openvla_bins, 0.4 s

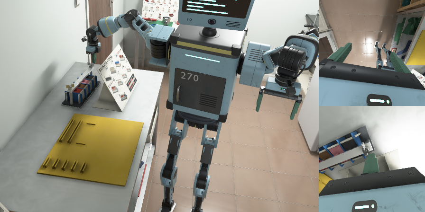R -440 -301 2209, -7 83 55, 36 -50 79, 0. L 418 20 1186, -7 84 53, -94 -23 24, 110. Base. Camera 1130, 7 -84 -54

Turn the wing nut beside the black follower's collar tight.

111 138 111 128 131 131 0 128 128 128 128 128 128 255 128 128 128
